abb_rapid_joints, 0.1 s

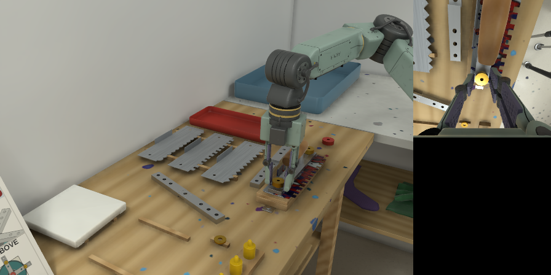R joints 35 111 -79 125 -67 87 159, 546 197 879, 0 0 -100, -93 -37 0, 32. Torso joints 578. Base. Camera 67 890 1366, 65 -63 -43, -70 -71 0
MoveAbsJ [35.3,110.9,-79.0,124.7,-66.7,86.7,159.1], vmax, fine, tool0;
g_MoveTo 32.2;
Set_torso [577.6];
Set_base [0.0,0.0,0.0];

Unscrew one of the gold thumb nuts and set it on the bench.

MoveAbsJ [35.0,109.7,-78.5,124.6,-67.4,87.8,154.0], vmax, fine, tool0;
g_MoveTo 0.3;
Set_base [-0.2,0.0,0.0];
